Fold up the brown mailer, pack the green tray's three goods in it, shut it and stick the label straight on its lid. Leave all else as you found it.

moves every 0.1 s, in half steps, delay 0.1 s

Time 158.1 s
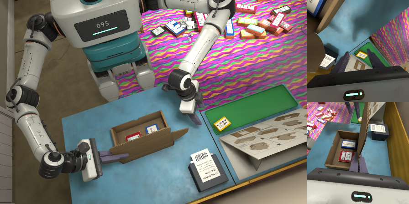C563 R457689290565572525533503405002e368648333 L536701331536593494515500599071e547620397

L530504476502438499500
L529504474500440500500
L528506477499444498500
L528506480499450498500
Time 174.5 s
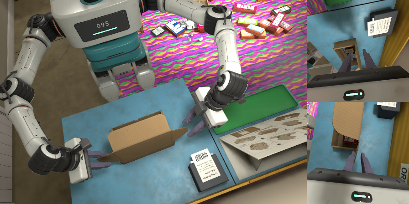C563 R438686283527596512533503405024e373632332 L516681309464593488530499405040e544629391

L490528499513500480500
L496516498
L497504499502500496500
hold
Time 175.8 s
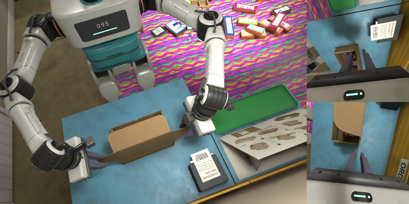C563 R436686283520597510533503406020e374631333 L514686309475597495531503405033e539628387

L500500500500500500496
R501500502500500500496
L500500500500500500496
R500500500500500500497
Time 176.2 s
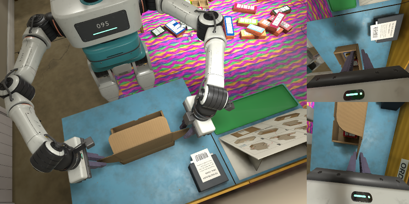C563 R436686283521597511533503406012e374631333 L514686309475597495531503405025e539628387

L500500500500500500496
R500500500500500500497
L500500500500500500496
R500500500500500500497
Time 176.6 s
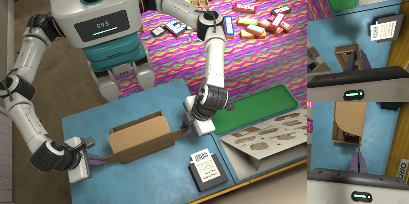C563 R436686283521597510533503406003e374631333 L514686309475597495531503405017e539628387

L500500500500500500496
hold
L500500500500500500497
hold
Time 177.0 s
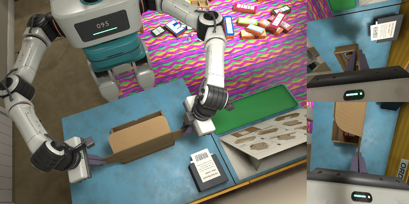C563 R436686283521597510533503406001e374631333 L514686309475597495531503405010e539628387

R500500500500500500506 L500500500500500500497
hold
L500500500500500500497
hold
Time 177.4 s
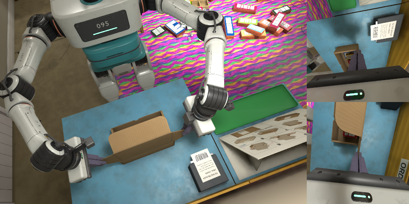C563 R436686283521597510533503406002e374631333 L514686309475597495530503405002e539628387

hold
hold
R499500506497510499500 L498502504499490498500
R500502514494528499500 L491502513497470499506
R499502524493544497500 L487502520494454499500
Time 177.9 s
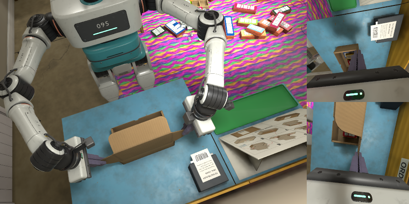C563 R436686283522597508527502404002e369632333 L514686310476597493536502407002e543628390

R501502531493554497500 L483502525494446499500
R504504533493558497500e441492512 L481504526496440500500
R506504532492558495500 L478504526496438500500
R509504532494558494500 L476504522494438502500
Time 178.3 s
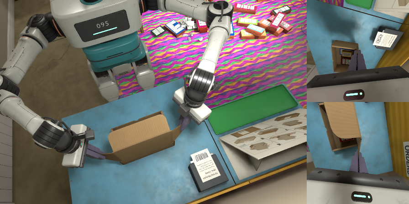C563 R436686290524597493485496401002e355631335 L511686315484596479571497430002e551626400

R512504530494560494500 L471506518495438503500
R514506529494560494500 L470506517495440503500
R516506528493558493500 L470506517493440504500e492480495
R517506527492558491500 L469506515492440505500
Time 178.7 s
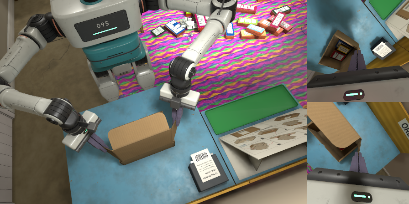C563 R438687297522595477443494418002e352630336 L505687319496594467595494470002e552623402

R518508524492558488500 L469508511491442508500
R521508522491558487500 L467508507488442508500
R520508520490558488500 L467508507488442508500
R516514521484548486500 L470514509483450506500
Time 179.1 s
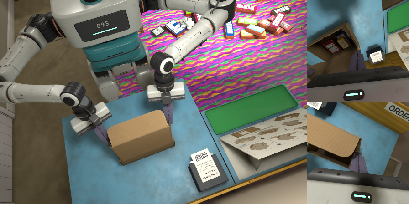C563 R441689302517591463412497452002e356630335 L499689322510591459599497516002e548621397

R508522523473532484500 L476522515472466501500
R499534524460518483500 L483534522462480493500
R492544521449508483500 L487544525454492487500
R491544520448502486500 L492546524453500485500
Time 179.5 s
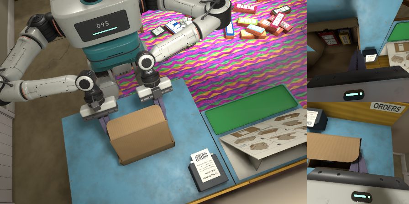C563 R443694308520577439404502471002e356637335 L494694325523576439592502538002e546627393

R492538517456500488500e519538497 L492542521461500487500e479552471
R495526510470500491500e527508494 L494530513474500493500e477538475
R498510504e521494496 L497514507491500496500
hold
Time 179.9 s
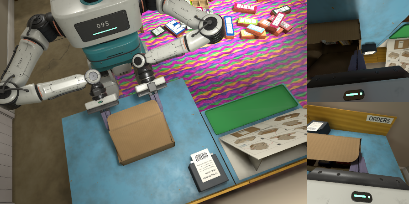C563 R441701311527554420405503470002e359642334 L493701329529552420593504537002e542635388

hold
R501500497498500501500 L498504501
hold
hold
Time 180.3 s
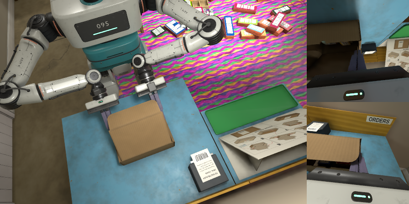C563 R441701311527554420405503470002e359641334 L493701329530553420593504537002e541635388

R500500500498502501540
R500500500498502501540
R500498500498500501540
R502498499498500501540
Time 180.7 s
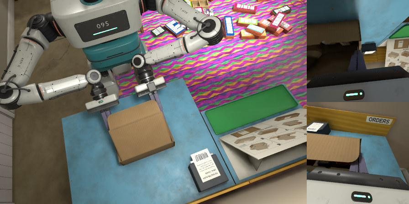C563 R441701311527554420405503470004e359641334 L493701329530553420593504537002e541635388

R502500499500502500540
R500502500501502502539
hold
hold
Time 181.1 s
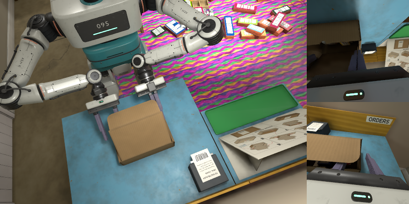C563 R441701311526554420404502471065e360641334 L493701329530553420593504537002e541635388

R494496513
R486490537506500501500
R473488546508506502500
R459492536507514503500e506490498
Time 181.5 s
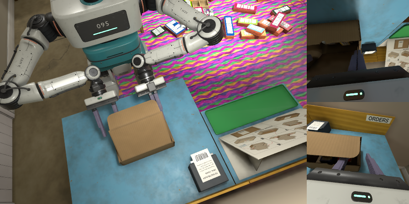C563 R438699318524557421404503472065e359641334 L493701329530553420593504537002e541635388

R444498519505524504500e511478495
R432500501504532502500e510468496
R438496488508524505500e486458504
R460488483510504508500e457458511
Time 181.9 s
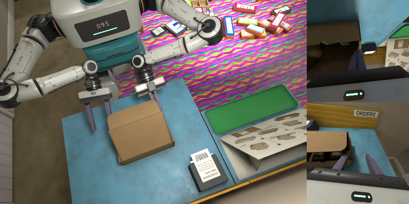C563 R425699319508560421400501490065e359634334 L493701329530553420593504537002e541635388

R481484481515482512500e431456523
R493476478521466515500e402452536
R496468479527456516500e395462551
R496466479528450518500e405466556
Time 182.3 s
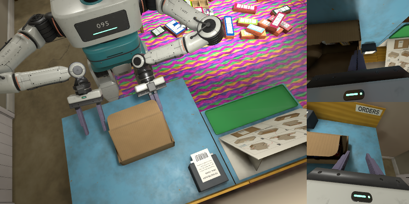C563 R422694314517573434405493468065e340625341 L493701329530553420593504537002e541635388

R497466476529448519500
R497464476529448519500
R496464479528448518500
R493464481528448518500
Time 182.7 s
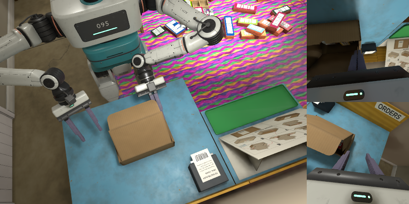C563 R421685309527588460426492433065e329620349 L493701329530553420593504537002e541635388

R494466483526450519500
R499470487524452515500
R514476500519452511500
R537484514513452509500
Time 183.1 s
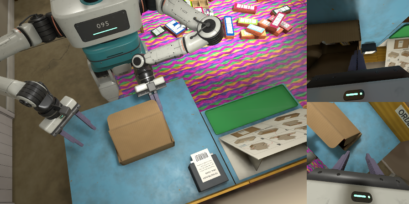C563 R421678307527595486456499410065e335617346 L493701329530553420593504537002e541635388

R561488525508448505500
R578490533508444502500
R585492536508442502500e579494468
R586490538507440500500e589492472
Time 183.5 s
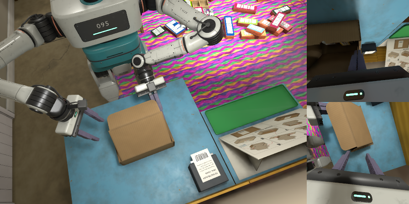C563 R437676313526596504496505400065e350616339 L492701329530553420593504537002e541635388

R579492535506446498500
R566498529504456500500
R553510523503468501500
R543522520502482499500
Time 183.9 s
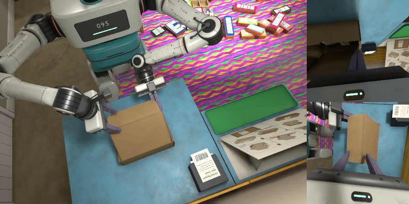C563 R452676320522596516530509405065e367617335 L493701329530553420593504537002e541635388

R536532515
R529534512
R520526509500500500500
R509514504
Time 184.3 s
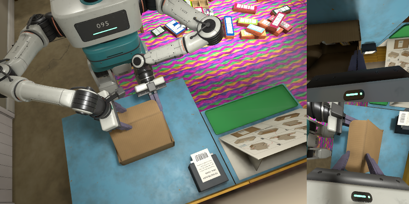C563 R459682323522596517533509406065e372620334 L492701329530553420593504537002e541635388

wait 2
L500502500504500502540
L500502500504500502540
L500502500504502502540
L500504500503502501540
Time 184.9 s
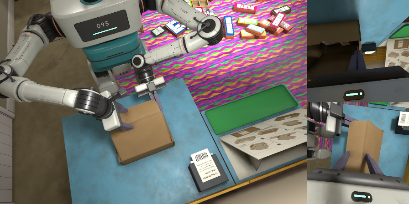C563 R459682323522596517533509406065e372620334 L492701329529553421593504537009e542635388

R500500500 L502500499501500502540
L502500499501500502539
hold
hold
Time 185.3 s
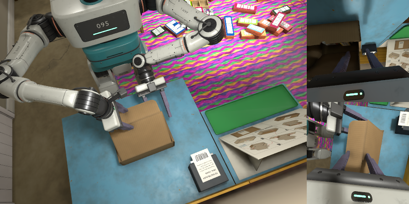C563 R459682323522596517533509406065e372620334 L493701329528554421593504536080e542635389

L498498504
L491492527503498501500
L486488549507496503500
Re500500500 L502490556508490502500e495496496
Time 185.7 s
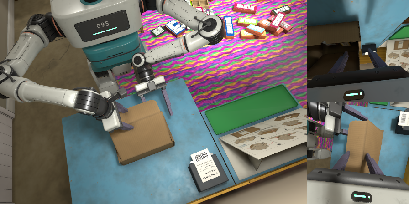C563 R459682323522596517533509406065e372620334 L491700333529556422593504537080e542635388

L523494551506480501500e493488493
L546498542507472503500e506496506
L562500529509470506500e522498524
L562494508513484513500
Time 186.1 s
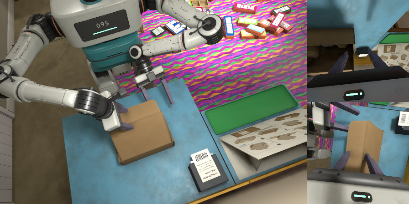C563 R459682323522596517533509406065e372620334 L498699343539561431586504552080e544634390

L555486482518504521500
L551478465526520529500
L548470453528530537500
L546466449528534539500
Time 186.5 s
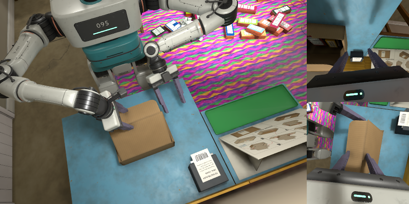C563 R459682323522596517533509406065e372619334 L510696339524577441587511549080e561627416

L539466449525532539500
L518478443523526533500
L495496437521520525500
L468514421523514521500
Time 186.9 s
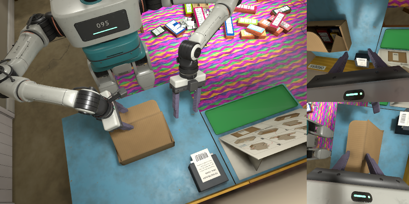C563 R459682323522596517533509406065e372619334 L517690327490589455590527533080e562626419

L451524405524512518500
L449526405522510517500
L452526414519508514500
L448528426518508513500
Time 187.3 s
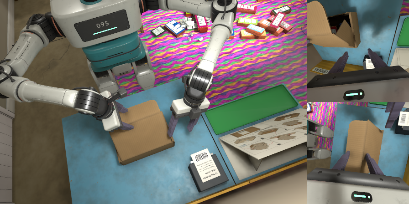C563 R459682323522596517533509406065e372619334 L507694307473592472588535531080e547629394

L436536437513506509500
L419546447508504505500
L406556461506504501500
L407558474
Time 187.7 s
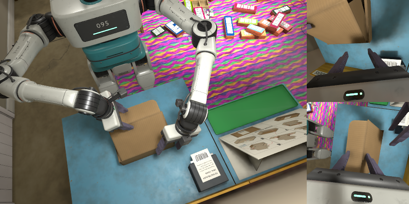C563 R459682323522596517533509406065e372619334 L492702294466592482587538530080e527637378

L426552485499502498500
R500504500494500499500 L451544498
R500512500480500494500 L468540509
R501520497470500491500 L480530513
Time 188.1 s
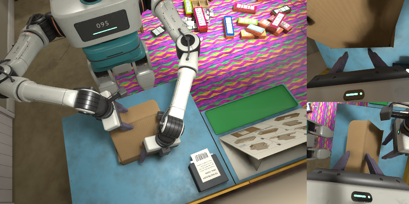C563 R459683323523596513533505406065e370619335 L477713291466592483588538529080e520642375

R501524497466500488500 L491516508
R501530494469500489500
R502536489475498490500
R505540485484498494500
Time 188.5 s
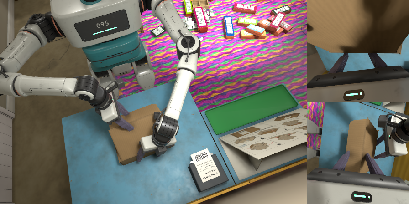C563 R459689323531594490532480407065e363619335 L475716292466592483588538529080e521642375

R505544482494500499500
R505544485497500499500
R500544496489500498500e502508499
R496538505489500498500 Le498492497
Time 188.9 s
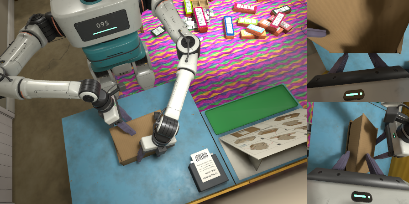C563 R460697320534593484532473409065e363621335 L476716292466592483588538529080e521642375

R495530508503500501500
R496520505512502504500
R498514501
hold
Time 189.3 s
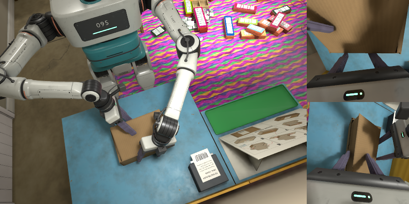C563 R460701322534593484532473409064e363622334 L475716292466592483588538529080e520641375

hold
hold
R495502508507498503535
R491500515510498505500
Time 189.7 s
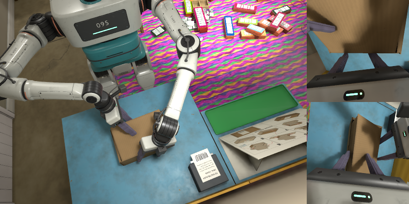C563 R459702322533593486533475409065e363623334 L475716293466592483588538529080e521641375

R490500521513500506500
R491502520512500504500
R494514516
R496522512503500501500 L502496496
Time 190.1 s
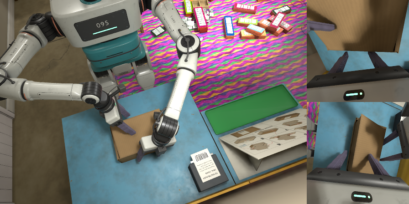C563 R457703326531595492533482408100e363623334 L475716293466592483588538529080e521641375

R496524509 L514478489
R497526507 L525458484499500498500
R496524505 L540438491494504494500
R498522504 L551428505488510489500
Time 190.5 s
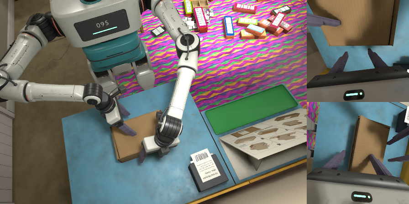C563 R457707327531595492533481408100e363625334 L481708290468593481589537527080e522637375

R498522504 L557432515483514485500
R498520504 L554446518482518479500
R498514504 L553468516482526471500
L549488514482532464500
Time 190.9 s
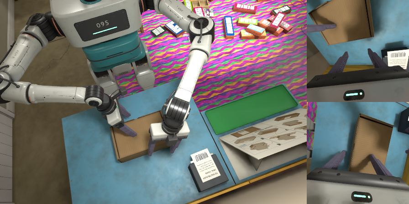C563 R457710327531595492533481408100e363627334 L493696294480594472597524509080e534627382

R498508504504500502500 L551498513480536461500
L551496513477538457500
L554494513477538457500
L551494513479538456500
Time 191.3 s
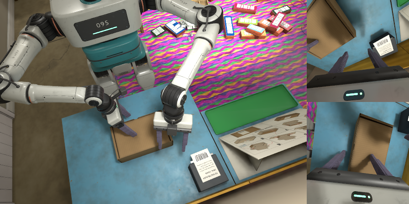C563 R457710327531595492533481408100e363627334 L504695297500591459597491480080e541622389

L551496513479538456500
L550496511477538457500
L547506510482536457500
L540518507484536453500
